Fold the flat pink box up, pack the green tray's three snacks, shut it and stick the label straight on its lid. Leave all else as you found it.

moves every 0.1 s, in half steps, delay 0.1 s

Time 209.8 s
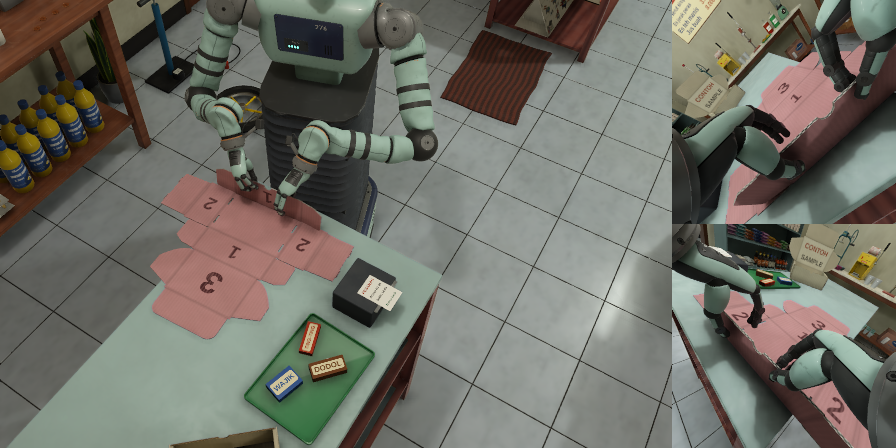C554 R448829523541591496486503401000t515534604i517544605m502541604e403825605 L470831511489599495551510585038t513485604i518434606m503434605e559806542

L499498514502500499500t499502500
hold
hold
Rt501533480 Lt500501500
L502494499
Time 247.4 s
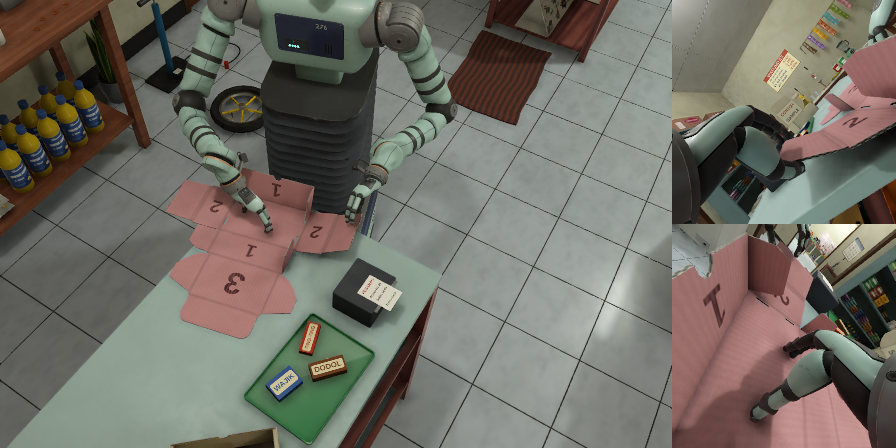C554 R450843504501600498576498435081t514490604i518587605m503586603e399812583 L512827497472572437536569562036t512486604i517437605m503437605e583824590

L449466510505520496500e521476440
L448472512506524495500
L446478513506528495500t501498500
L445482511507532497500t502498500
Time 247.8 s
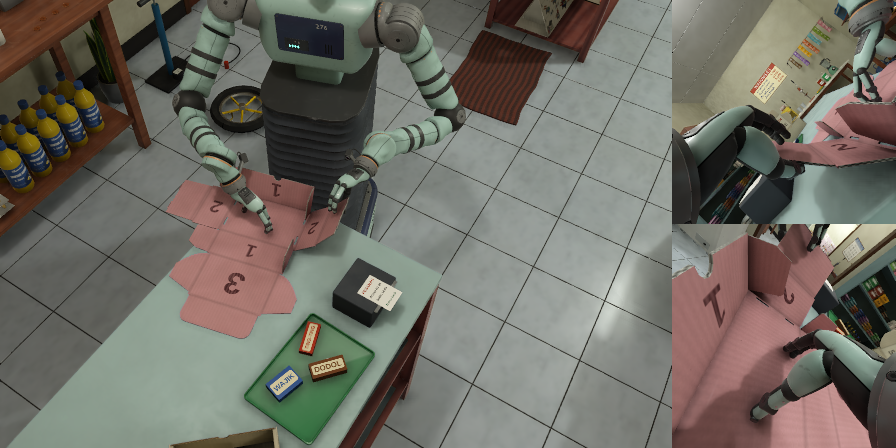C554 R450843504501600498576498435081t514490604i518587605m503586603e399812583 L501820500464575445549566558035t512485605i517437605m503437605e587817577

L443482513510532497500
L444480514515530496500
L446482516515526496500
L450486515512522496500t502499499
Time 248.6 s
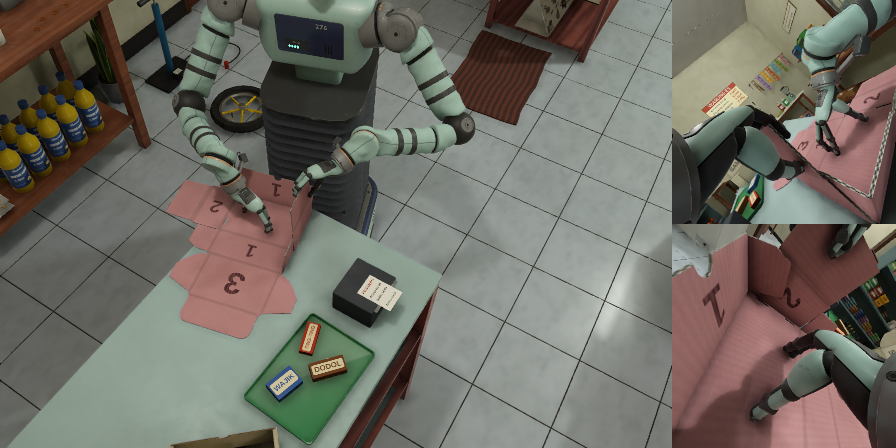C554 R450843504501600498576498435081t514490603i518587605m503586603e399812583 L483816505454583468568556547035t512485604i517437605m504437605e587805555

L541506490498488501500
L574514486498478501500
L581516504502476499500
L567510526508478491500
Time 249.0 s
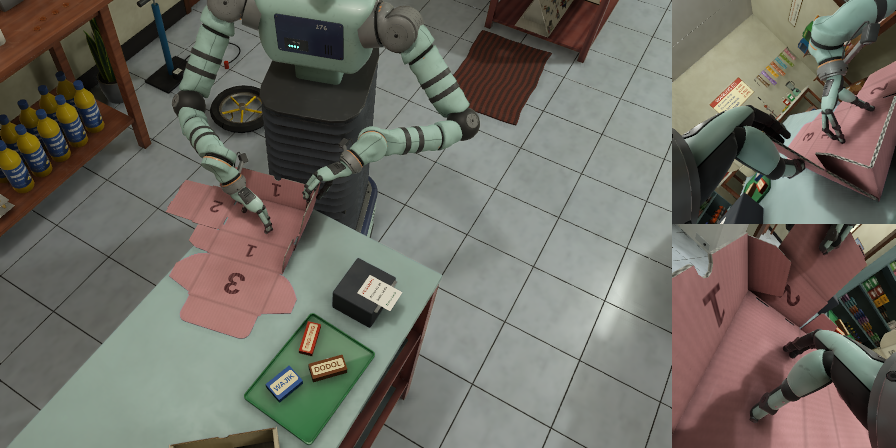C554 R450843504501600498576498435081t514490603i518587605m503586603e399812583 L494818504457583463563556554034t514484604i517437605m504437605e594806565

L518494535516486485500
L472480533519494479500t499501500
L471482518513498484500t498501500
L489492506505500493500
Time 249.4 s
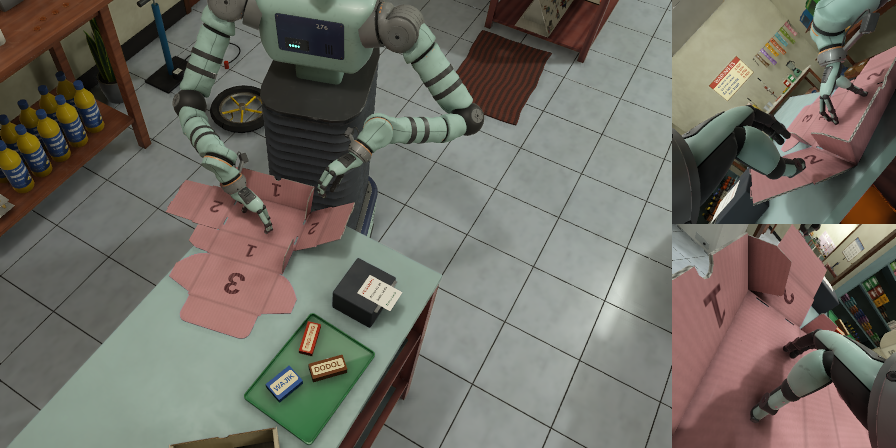C554 R450843504502600498576498435081t514490603i518587605m503586603e399812583 L496816511471591470563542565034t514484604i517437605m504437605e591806562

hold
hold
hold
hold
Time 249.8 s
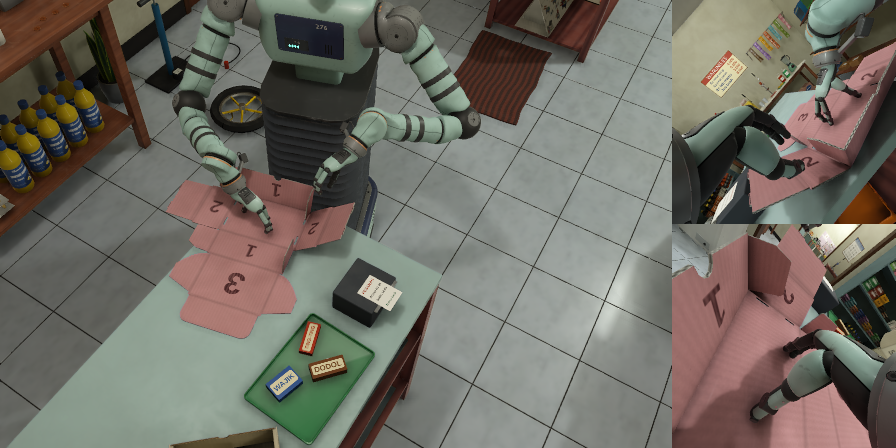C554 R450843504501600498576498435081t514490603i518587605m503586603e399812583 L496816511471591470564541565034t513484604i517437605m504437605e591806561

R500496503 L478496492505510493500t500506500i500494500m500494500
R498468501 L457492486508520488500t500508500i500492500m500493500
R490430503501508502500e484480487 L452490485507522487500
R481406515500516500500t500502500i500498500m500496500e474474493 L454490491507522487500t500502500i500499500m500499500
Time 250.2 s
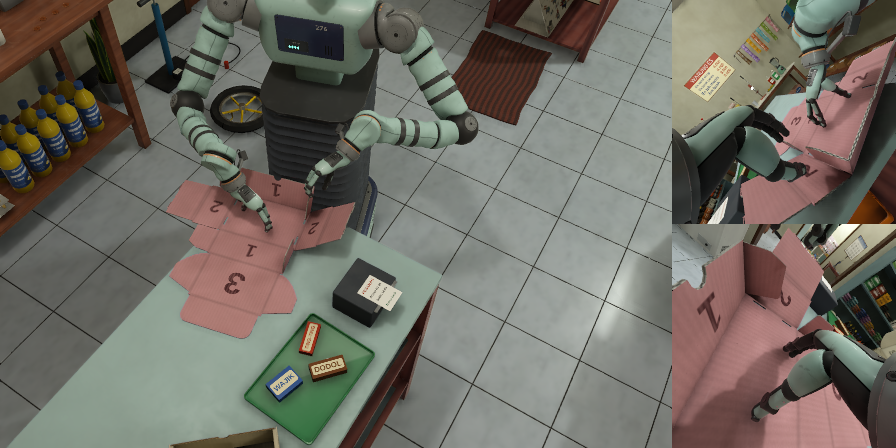C554 R449836504500600500574500433081t513491604i518587605m504588605e397810581 L489816508475594478574533559047t513490604i517431605m503431605e586801551

R477406532499516498500t500505500i500496500m500494500e463474502 L454492494507522487500t500505500i500495500m500495500
R471420547495514497500t500504501i500496500m500494500e457484520 L452494492507522487500t500510500i500490500m500490500
R463454569491510495500i500497500e452508555 L450498489509524485500t500515500i500485500m500485500
R460486587487504493500t500502500 L452500488509524485500t500514499i500490500m500486500
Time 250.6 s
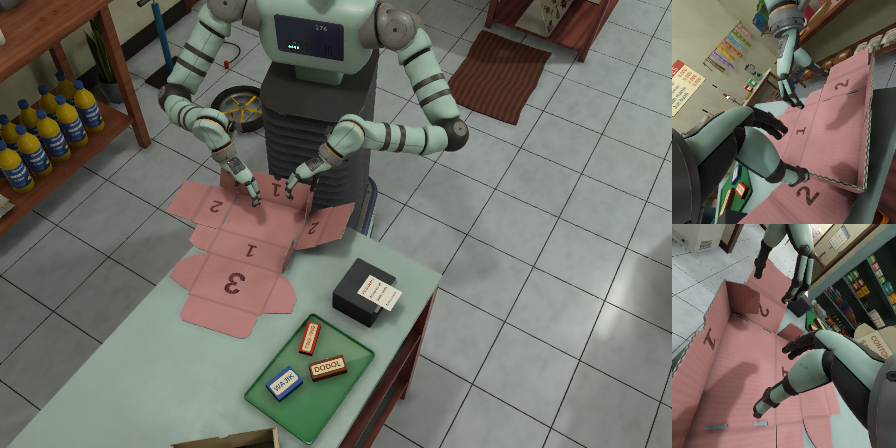C554 R443819514502600495566495425073t513496605i518582605m504581605e387807587 L478815506483598487586521546066t513500605i518421606m503421605e576794539

R459502595485502491500t500500501i500499500m500499500 L453500487507522487500t500509499i500494500
R458506598484500490500t500507501i500494501m500496500 L453500489507522487500i500496500
R460508600484500490500t500501499i500499500m500500501e478524639 L453500489507522487500
R460508600484500490500t500504501i500496501m500498501e492518646 L454502488507522487500
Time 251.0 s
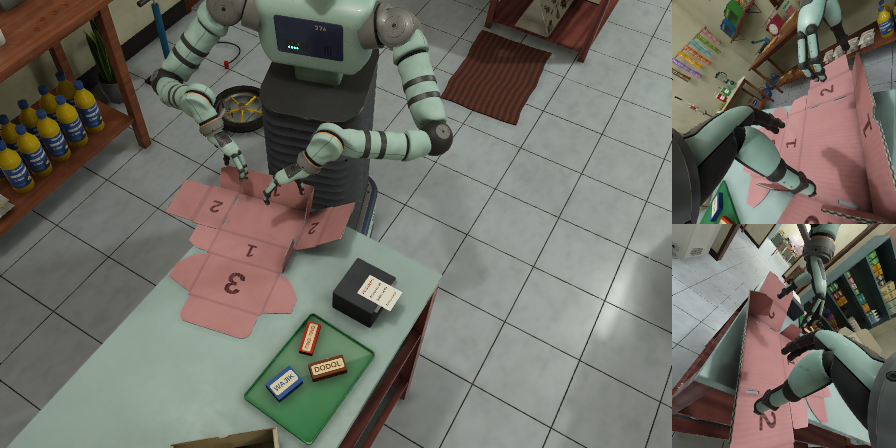C554 R434820535510598482564480426066t513500606i518578606m504579605e379813615 L468816503492600496595509531081t513509604i518414605m503413605e563788530

R460508600485500491500t500496499i500503499m500502500e501508651 L461518490506520488500
R463508591487500493500t500498499e511498643 L468538492505514491500
R478504556491500495500e509494588 L482556494502508496500
R492502519i500501500e503496529 L496566498
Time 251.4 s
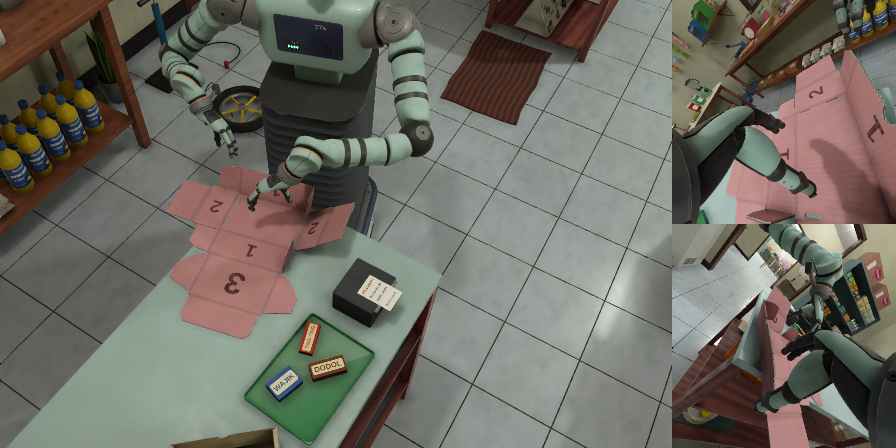C554 R426822552515595472563469429070t513498605i518581605m504581605e380814643 L461824501500600500598500520081t513509604i518415605m503413605e552789529

Re498500501 L503544500500500500500
hold
hold
hold
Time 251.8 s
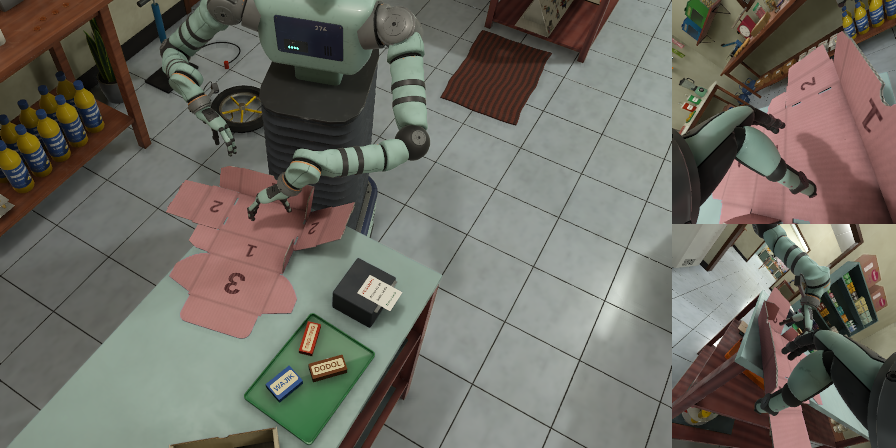C554 R426822552515595472563469429071t513498604i518581605m504581605e380814643 L461830501500600500598500520081t513509604i518415605m503413605e552792530

hold
hold
R503498500 L504498502
R504498502
R504498502 L504496502
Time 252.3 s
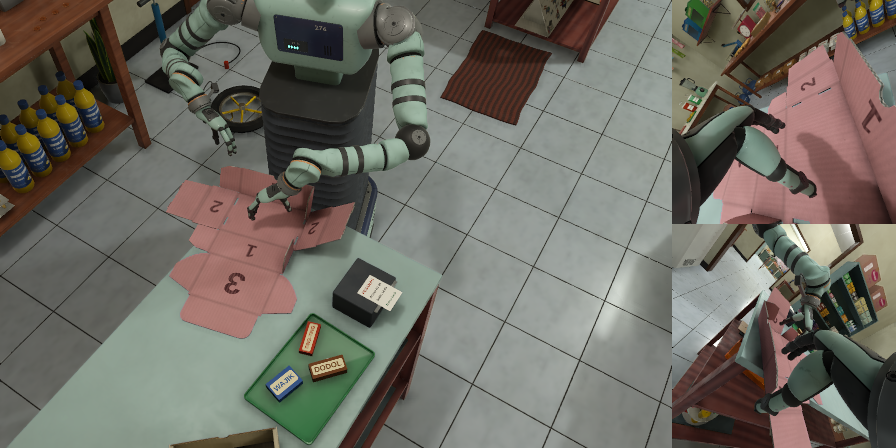C554 R426822552515595472563469429071t513498604i518581605m504581605e380814643 L461830501500600500598500520081t513509604i518415605m503413605e552792530

hold
hold
hold
R501530502 L501536502
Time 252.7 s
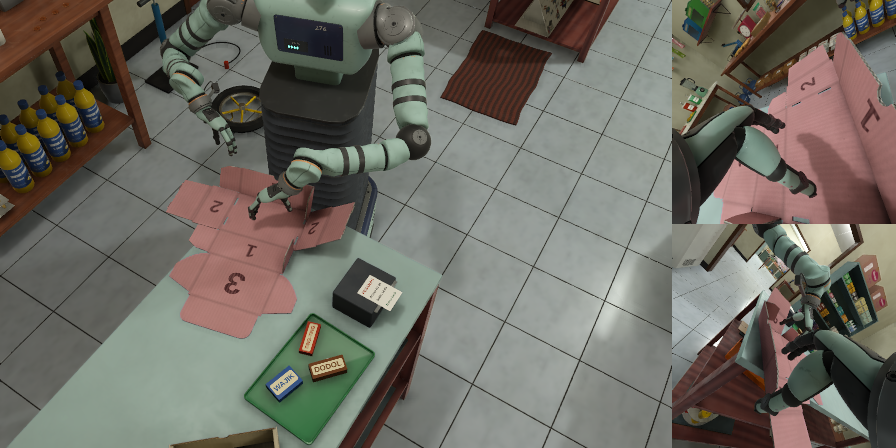C554 R427822552515595472563469429071t513498604i518581605m504581605e380814643 L461830501500600500598500520081t513509604i518415605m503413605e553792530

R498562501 L501570502
R498572501e541524526 L503558503
R501566502e540522521 L501532504
R503538503 L503522503
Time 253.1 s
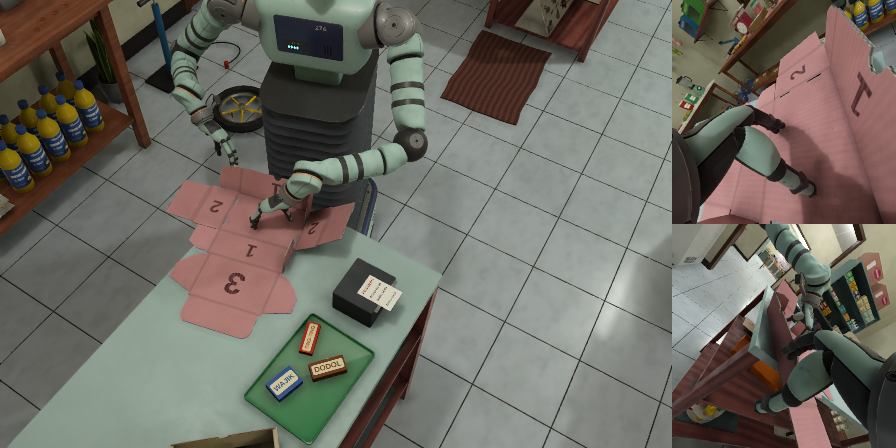C554 R426837552516595472563469429071t513498604i518581605m504581605e389818649 L461842502500600500598500520081t513509604i518415605m503413605e551798534

R498510501501504502500 L501520502
R484496487501516502500 L503518500
R473490470502526499500
R478482456506526495500 L503516500i500498499
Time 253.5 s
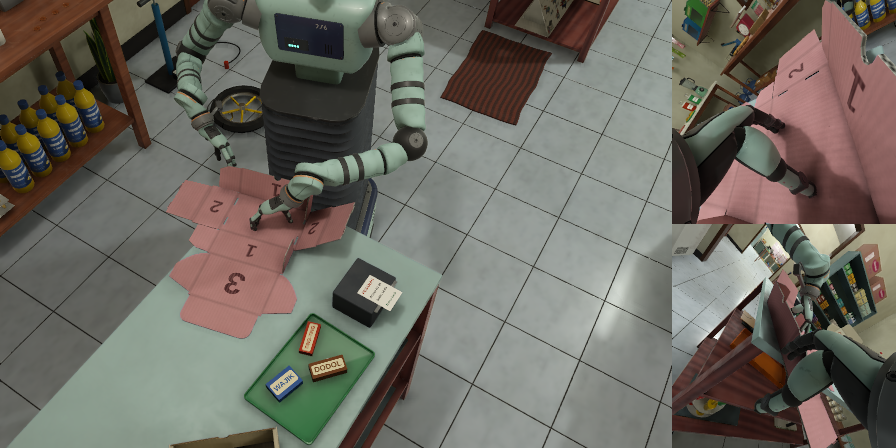C554 R423838550513595471555469422071t513498604i518581605m504581605e391820648 L461843502498600499598502520081t512509603i517415605m503413604e551799534

R487478446511520491500 Li500497499m500500502
R499482442512516490500e499514429 Lt501499501
R509488444512512493500e503512428
R516492453515510496500e504508432 Li501497499
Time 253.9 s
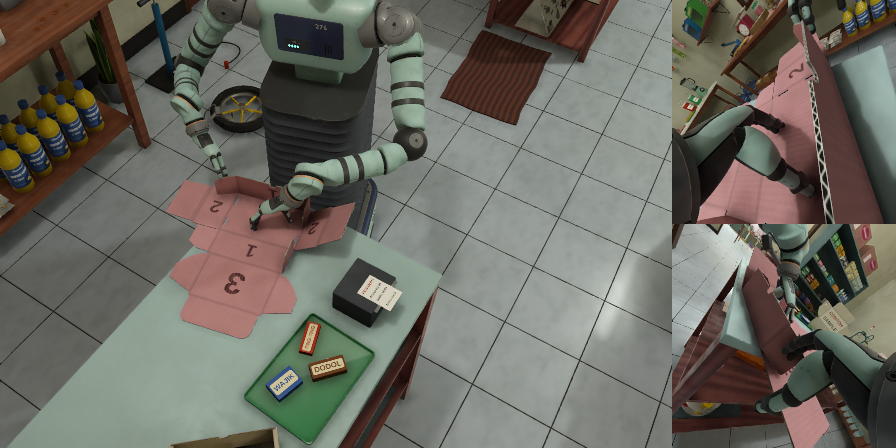C554 R423835537516597480542475413070t513498604i518581605m504579605e390823633 L461843502497600499598503520081t513509604i518413605m503413604e552799534

R523494461516512497500m499502500 Lt500498500i500499499m500500502
R532494469513512500500m499503500 Li500501500
R538494477511508504500m500501500
R541496487509504505500i500503499 Li500498500
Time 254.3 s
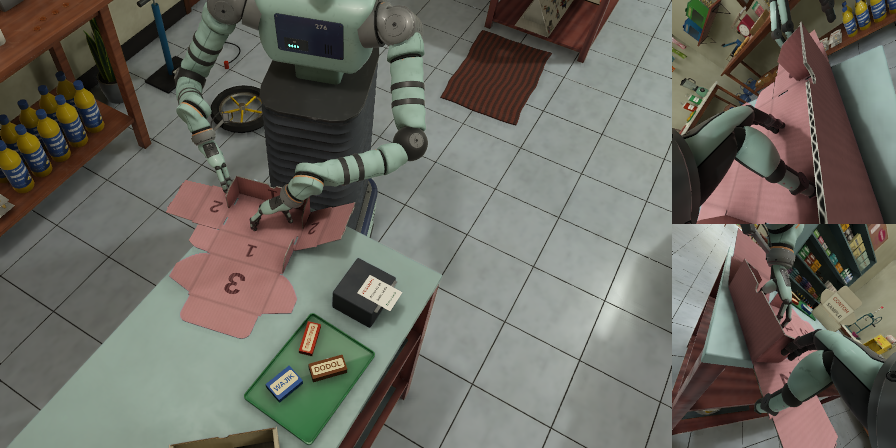C554 R429834531514598488535483408070t513498604i517578606m503581605e393824621 L461843502497600499598503520081t513510603i518416606m503413605e552799534

R543496496508502504500 Lm500499502
R542498504507498505500i500503499 Lt500497501i500496499
R540502511504496505500i501503500 Li500499500
R534506516501496504500 Lm500499502
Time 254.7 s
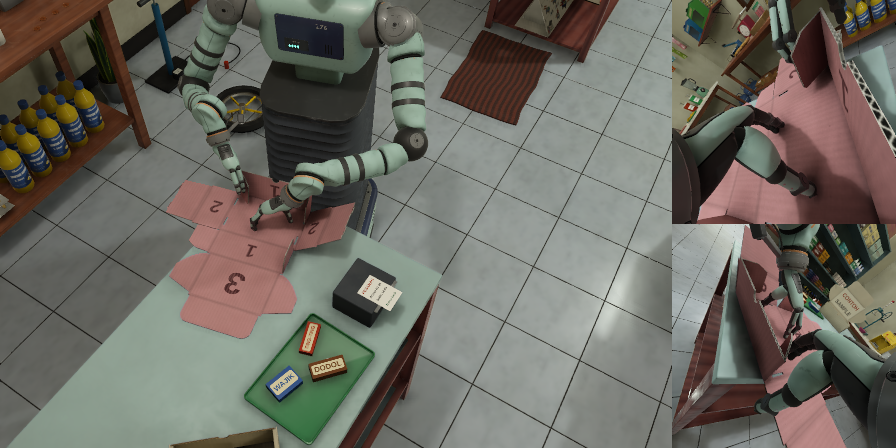C554 R438834532511599492536489407071t513498604i517581605m504581605e397825616 L461843502497600499598503520081t513509603i518412605m504412605e552799534

R528508519501496504500 Lt500497500
R516504510500496503500 L501518502t500496500
Ri501499500
R500498500 Lt501495501
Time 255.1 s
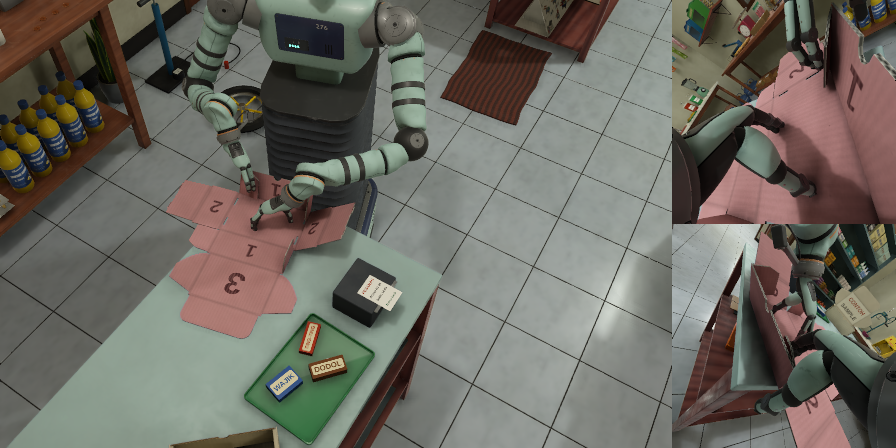C554 R442836535508599492538490408072t513498604i518583605m504581605e398826617 L461843502497600499598503520081t513508603i518413605m504412606e552799534

Ri501498500 Lm499501502
Lt500498502i500502501m499500501
Lt500490503i500509503m500504501
R496500498i500499501 Lt500479503i500516503m500508501
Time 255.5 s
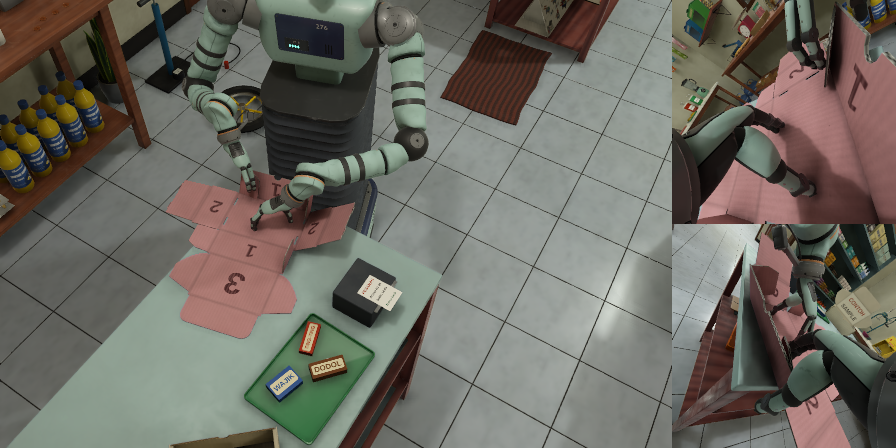C554 R442836535509599492538490408071t513498604i518581605m504581605e398826617 L461843502497600499598503520081t513509604i518416606m504412606e552799534

Lt500477503i500512502m500509500
Lt500484503i500504500m500506500
R499498498 Lt500490502i500499500m500504500
Ri500498500 Lt500495502i500498500m500501501
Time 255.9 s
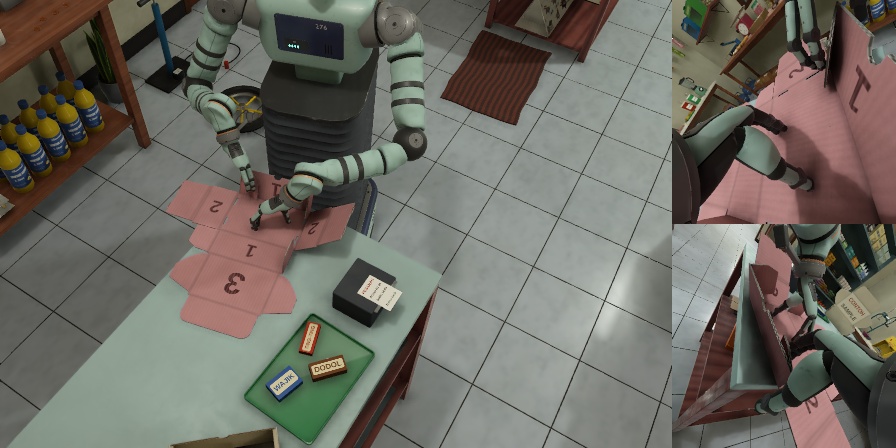C554 R441836534509599492538490408071t513498604i518581606m504581605e398826617 L461842502499600500598501520073t512504605i518421607m504415605e551798534

Lt500498501i500496500m500500501
Ri499498500 Lt501500500i500496499
R484492493500502497500 Lt500502500i500495499m500499501
R458478480498504494500
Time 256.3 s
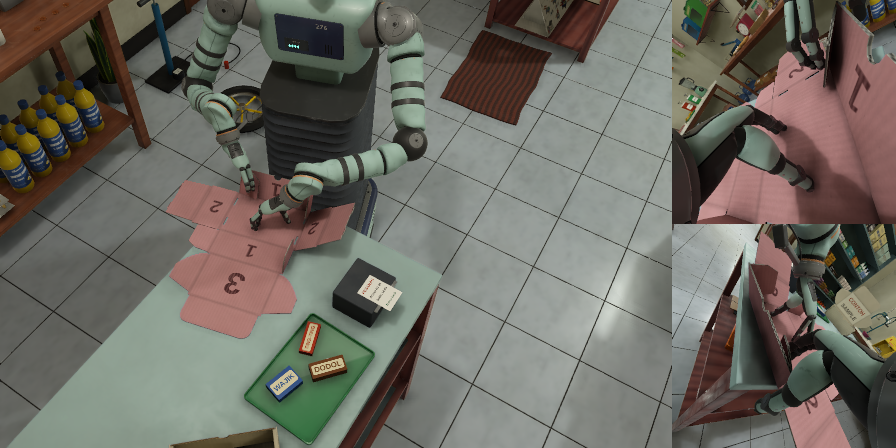C554 R440835534509599492538489408070t513498604i517580606m504581605e397826617 L461842502498600500598502520075t512504605i518418606m504415605e551798534

R441468481497502493500t500503500e470484501 Lt500502500i500496499
R435462493491500492500t500509501i500496501m500497500e466484515 Lt500502499
R444452501485496494500t500518501i500490501m500494500e462482520 Lm500498501
R458442503485490497500t500501500i501500500m500498500e464480513 Lt500502500
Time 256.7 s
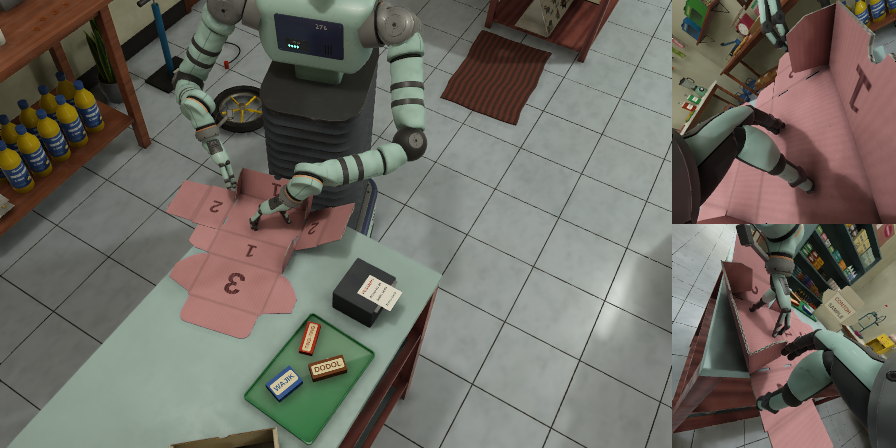C554 R427827531515598485537481409059t513506605i517576606m504579605e389822619 L461843502498600499598502520078t512505605i518414605m504415604e551799534

R466454486485490497500t500501499i501498499m500495500e477484500 Li500499500
R470480457483492495500t500499499i500495499m500495500
R471502436485494494500i500492499
R472508430487494493500t500504500i500497500m500495500
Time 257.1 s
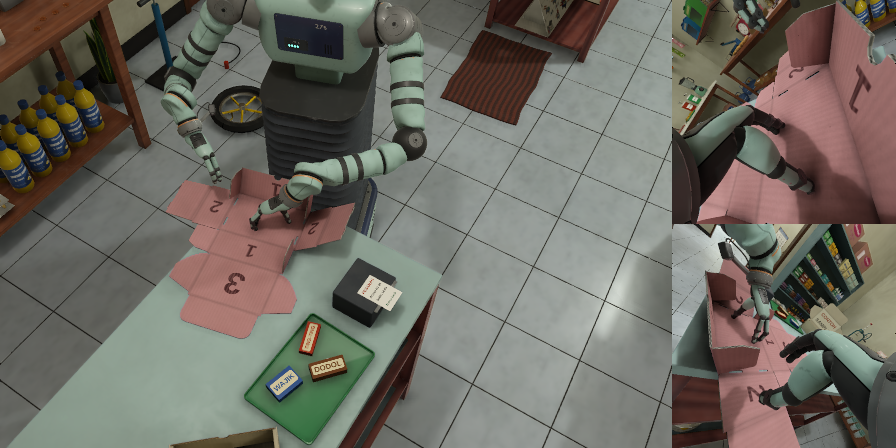C554 R420821523520595475542469415051t513508604i518570606m504573605e387820616 L461843502498600499598502520079t512506605i518414605m504415604e551799534

R472510430485494491500i500498500m500495500e517504463
R473512432485494491500t500506500i500495500m500498500e520504461 Lm500497501
R478508448491496495500t501518497i500486498m500495499 Lt500502500
R491504476496500498500t500503500i500498500m500498500
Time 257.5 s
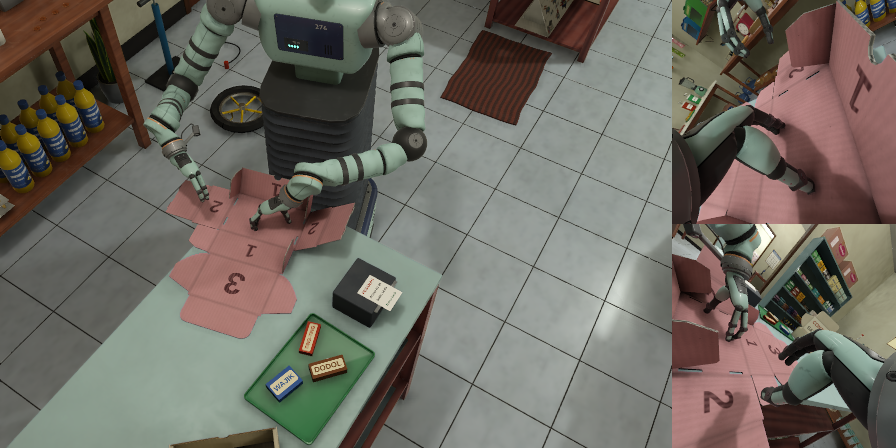C554 R414823509527591468544459420038t513515604i518563605m504569605e389819608 L461843502498600499598502520079t512506605i518414605m504416604e551799534

Rt500496500i500504500
hold
R502498499
R495508484496498498500
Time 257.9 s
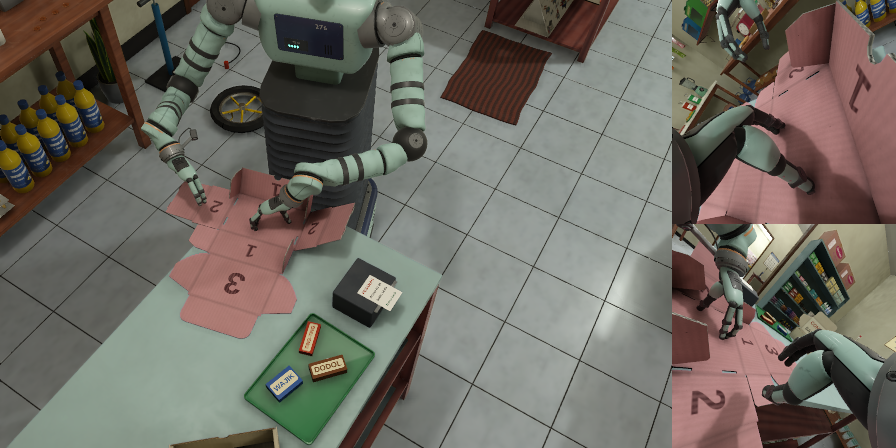C554 R414824508527590467544458420042t513512604i518567605m504567605e390820608 L461843502498600499598502520078t512506605i518414605m504415604e551799534

R480526457491496495500
R471542441487494493500
R471550441487494493500
R481560454489496496500
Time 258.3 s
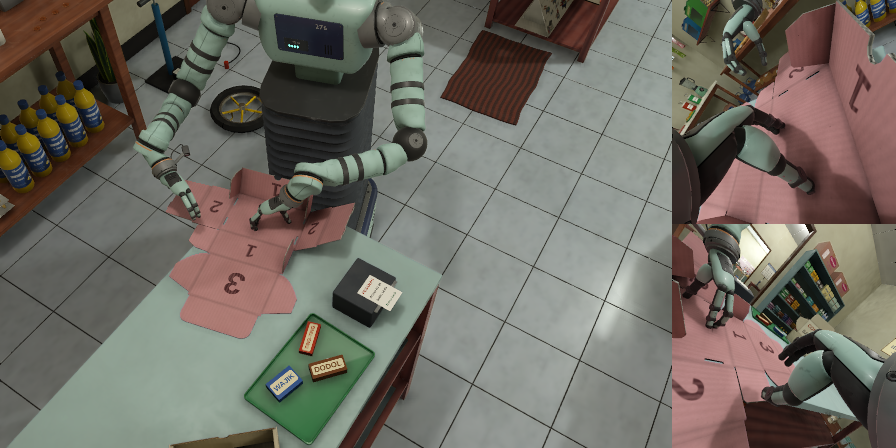C554 R409832497533586461544449426043t513512604i518567605m504567605e393819600 L461843502498600499598502520078t512506605i518414605m504415604e551799534

R494574474
R512562483
R529528479
R529496479
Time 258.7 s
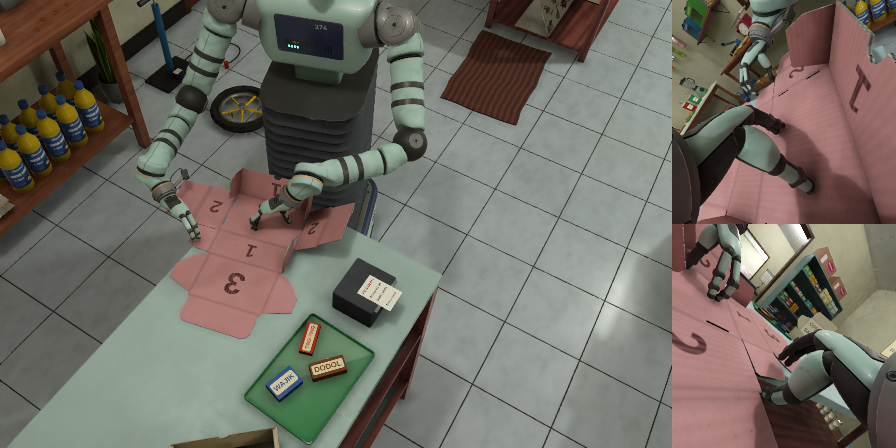C554 R411844492534584459545447428043t513512604i518567605m504567605e399820595 L461843502498600499598502520078t512506605i518414605m504415604e551799534

R516476487
R508468491e501494489
R504470489504500502500e499492486
R510468487511502507500
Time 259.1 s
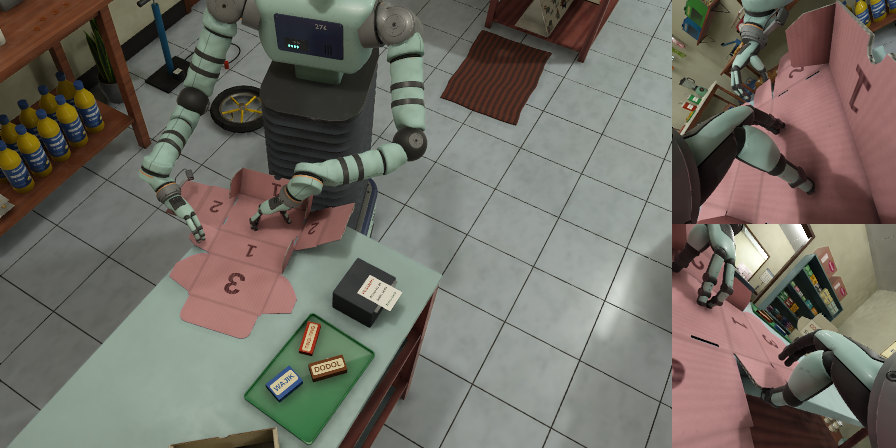C554 R413838489533585460545448427045t513510604i518567605m504567605e399819593 L461843502498600499598502520078t512506605i518414605m504415604e551799534

R521464488514502511500
R531460485514502514500
R540466483514504514500t500502500
R545474482513506513500
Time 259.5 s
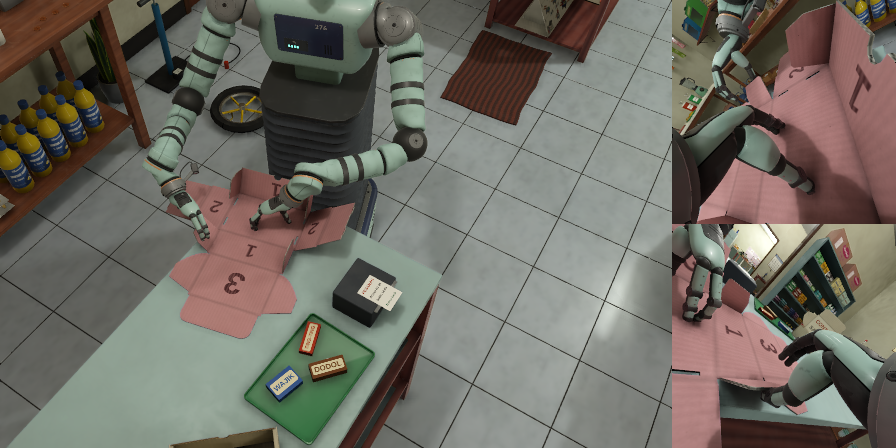C554 R419831486523592469548461421045t513510604i518567605m504567605e398815588 L461843502498600499598502520078t512506605i518414605m504415604e551799534

R549484481513508513500t500503501
R549496481513506513500
R549508481514506511500
R546518483513506510500t501503500
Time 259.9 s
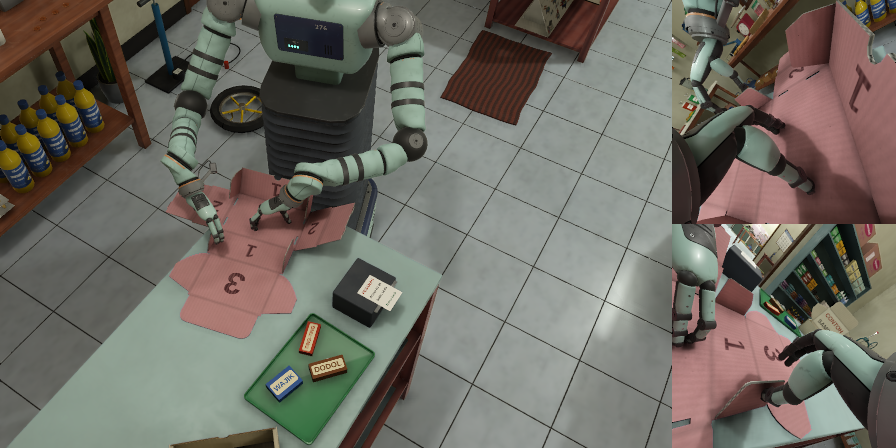C554 R430831482512597479546476415044t512511605i518567605m504567605e402812581 L461843502498600499598502520078t512506605i518414605m504415604e551799534

R541526484512504508500
R536534487511504507500
R530540489511504504500
R519532492508502504500t501501499
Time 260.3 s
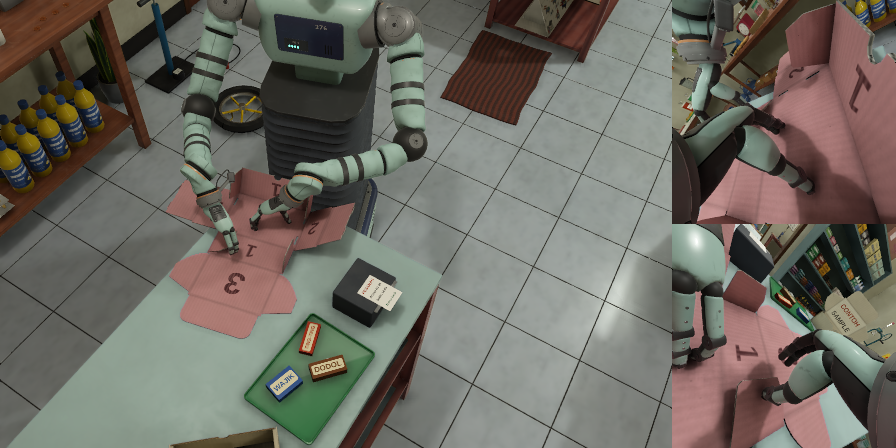C554 R437838480508599486545484412043t512512605i518567605m504567605e408811576 L461843502498600499598502520078t512506605i518414605m504415604e551799534

R507514497
hold
R500506500t503501500
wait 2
R493484503497500497500
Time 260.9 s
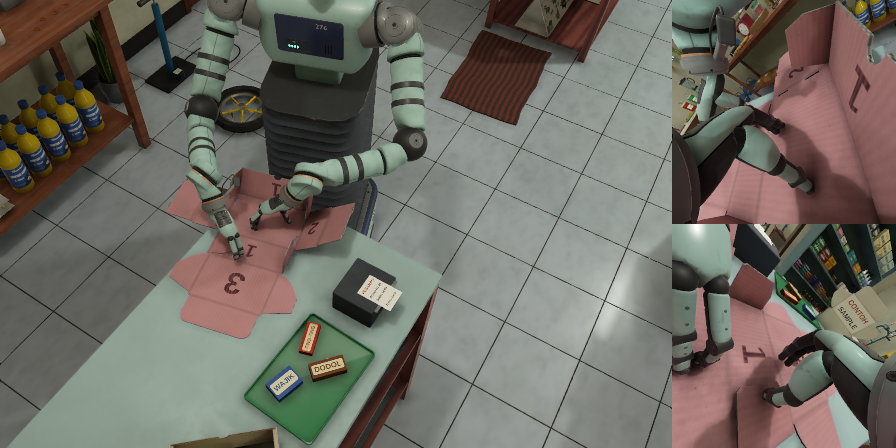C554 R438840479506599488545486412043t511511604i518567605m504567605e409810575 L461843502498600499598502520078t512506605i518414605m503415604e551799534

R481446508493500495500t504501501
R466420515488500494500
R453418525487500493500t501500500e465504523
R458438524489500493500t499499500
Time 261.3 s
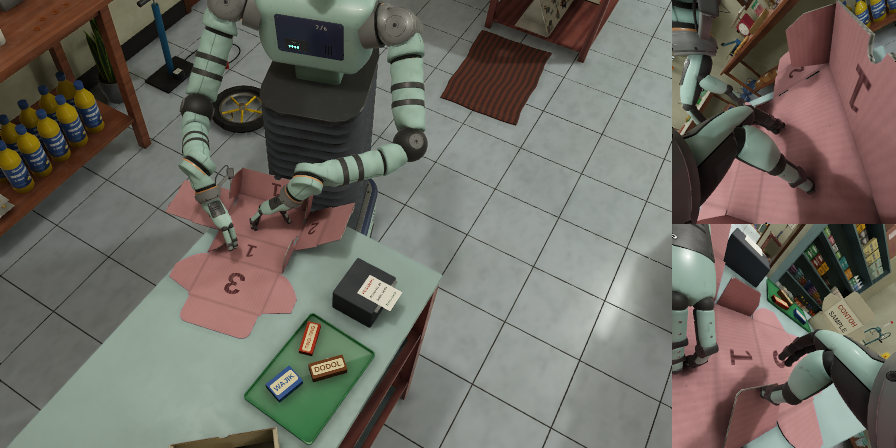C554 R431825483510598480544478413043t515512605i518567605m504567605e403811578 L461843502498600499598502520078t512506605i518414605m504415604e551799534

R479472512t498499500
hold
hold
hold
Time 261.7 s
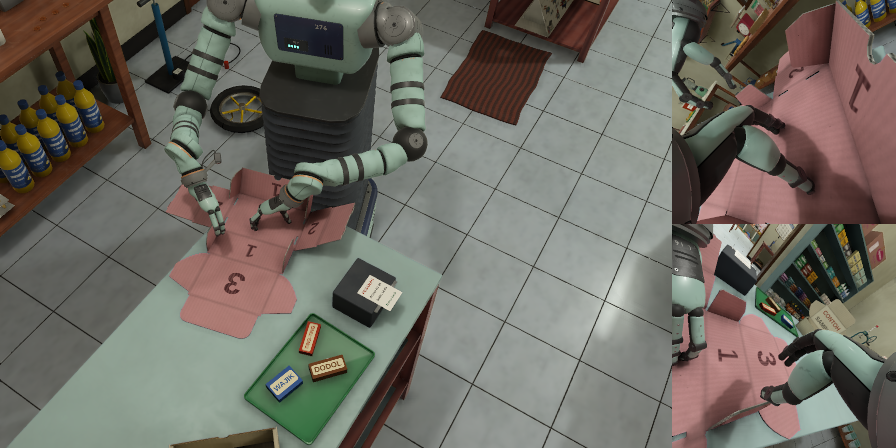C554 R428822484511597478544476413044t513511605i518567605m504567605e401811580 L461843502498600499598502520078t512506605i518414605m504415604e551799534

hold
hold
R482498535493508498500t500502500i500498500m500498500
R464498573486518496500t500504500m500499500
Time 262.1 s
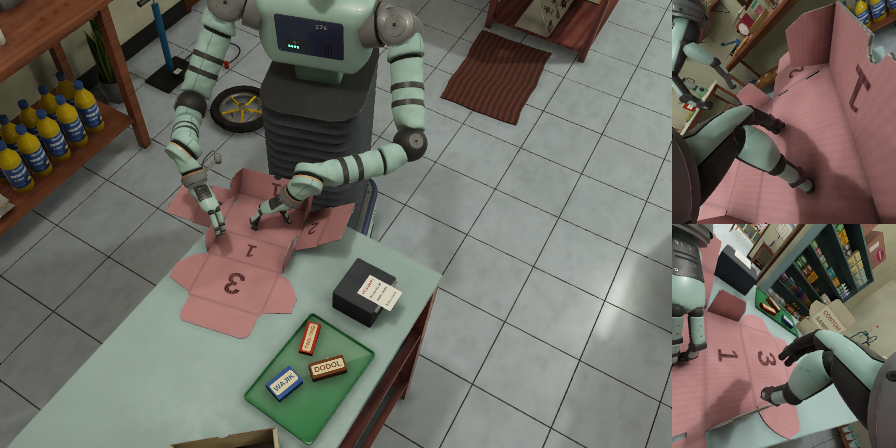C554 R428821485511597478543475413044t513511605i518567605m504567605e400813583 L461843502498600499598502520078t512506605i518414605m504415604e551799534

R457498589485520494500t501515498i500491499m500495499
R459498590484518493500t500501500i500499500m500499500
R467504589482520494500t500512498i500492499m500494499e510546611
R479512589482524497500t499496500i500502500m500499500
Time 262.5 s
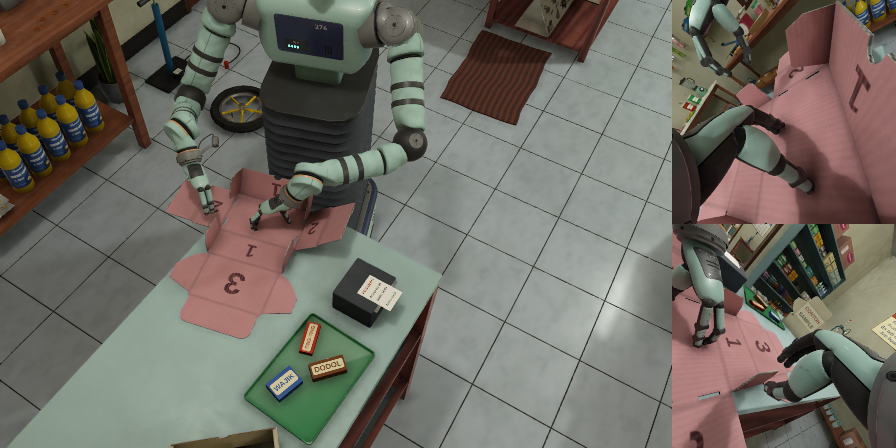C554 R419821504511592464529462412032t513519604i518562605m504564605e398824607 L461843502498600499598502520078t512506605i518414605m504415604e551799534

R494520585482526499500t499496500
R507526582482526499500i500503501
R511530581483526501500
R512530578481528502500e584512617
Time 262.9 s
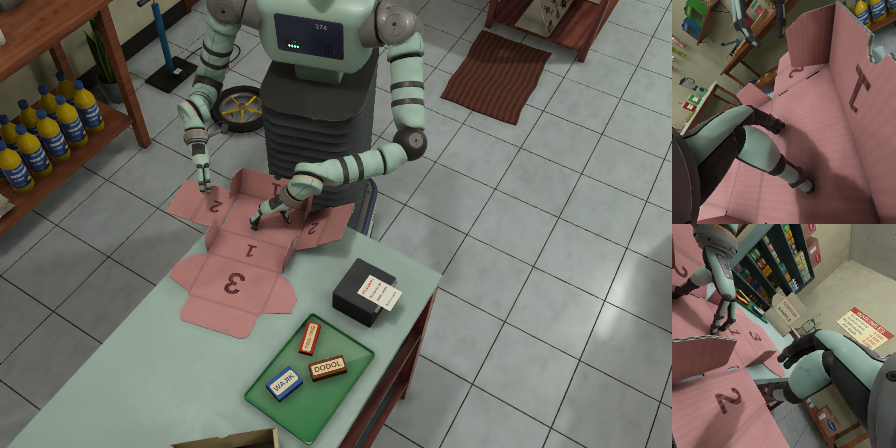C554 R418826522504586449511449415034t512516604i518563605m504563605e412831633 L461843502498600499598502520078t512506605i518414605m504415604e551799534

R510536569481528502500e573496613
R507546556481526502500e565486596
R501564530483526504500e569486563
R497578503485524504500e579494521
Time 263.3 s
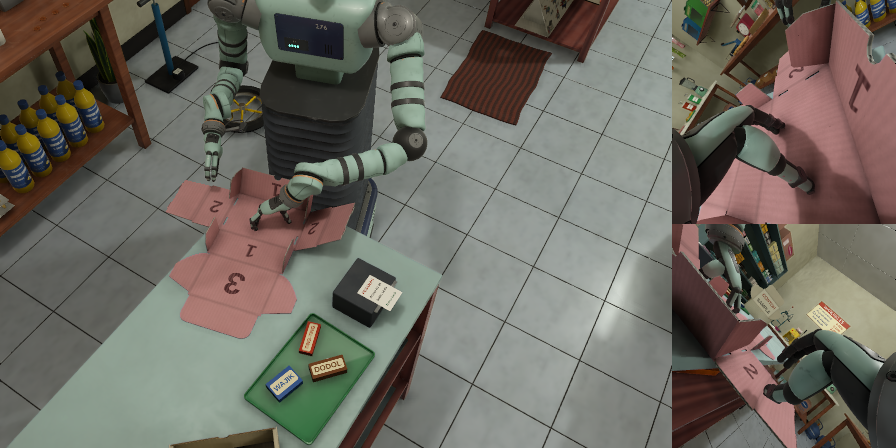C554 R419835536490578438494437422035t512515604i518563606m504563605e428830654 L461843502498600499598502520078t512506605i518414605m503415604e551799534

R494550474493514503500
R490512459498504501500
R489482470497500500500
R494462487
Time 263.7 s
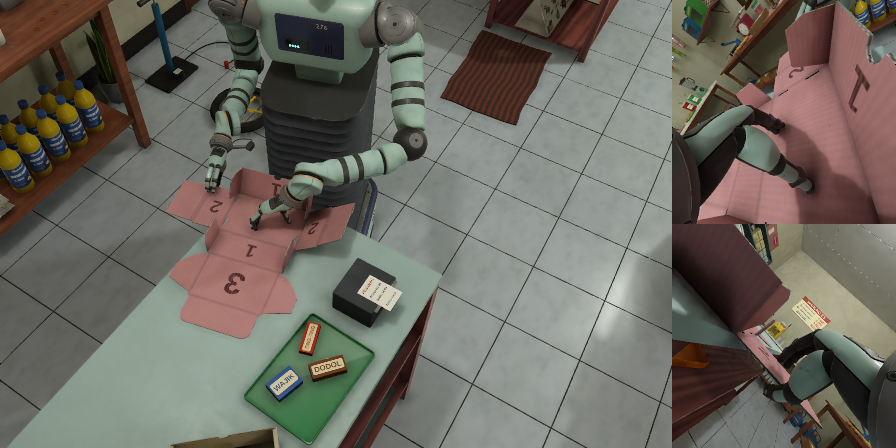C554 R418843531484574435489433427035t512515604i518563606m504563605e433831648 L461843502498600499598502520078t512505605i518414605m504415604e551799534

R504452492498494501500
R511450491498486501500
R514454489501480502500t500503501
R520458486506476501500
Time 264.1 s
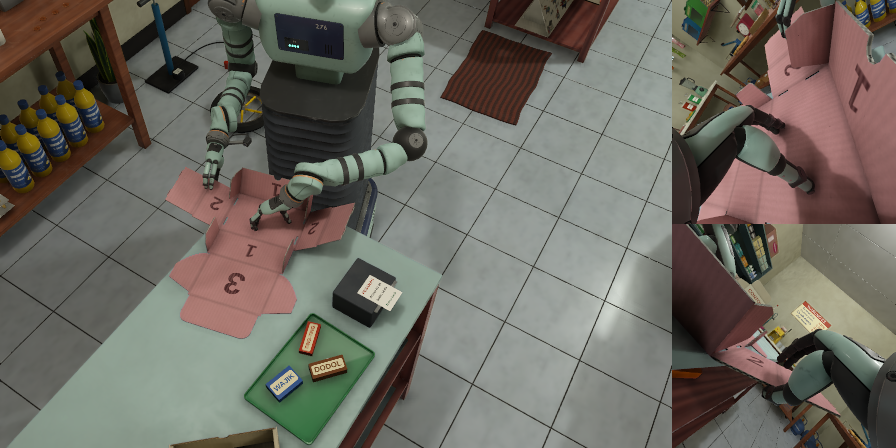C554 R419833529488573433495432427038t513512604i518563606m504563605e424831646 L461843502498600499598502520078t512506605i518414605m504415604e551799534

R524464485508472501500t500505500
R524470485510468500500
R529474485512466496500t501506500
R533478484513468494500t501505500
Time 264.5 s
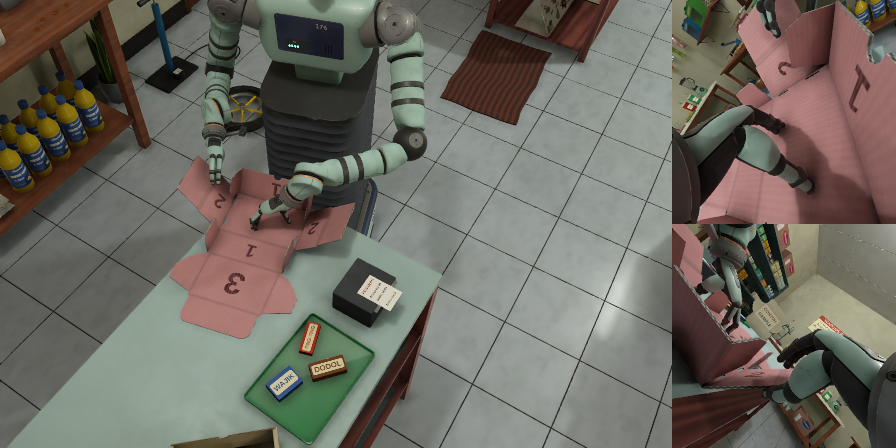C554 R425826526502577436511437423036t512514605i518563606m504563605e404828638 L461843502498600499598502520078t512506605i518414605m504415604e551799534

R537482483515470496500
R539486484515472496500t501504499
R525490490t502504499
R509494495503494497500
